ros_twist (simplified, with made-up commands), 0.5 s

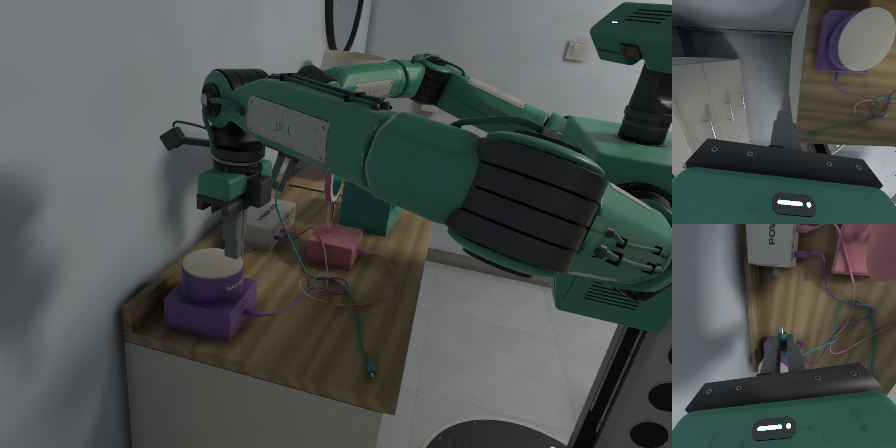R 689 51 225, 29 2 -96, -92 -27 -29, 11. L 620 389 251, 0 0 -100, -11 -99 0, 0. Base. Camera 349 959 588, 20 -89 -41, -96 -27 12

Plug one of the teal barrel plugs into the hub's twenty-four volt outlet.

right_twist: {linear: {x: 0.058, y: -0.096, z: 0.007}, angular: {x: 0.04, y: -0.08, z: 0.70}}
right_gripper: {position: 0.000}
left_twist: {linear: {x: 0.000, y: 0.000, z: 0.000}, angular: {x: 0.00, y: 0.00, z: 0.00}}
left_gripper: {position: 0.000}
cmd_vel: {linear: {x: 0.000, y: 0.000}, angular: {z: 0.000}}
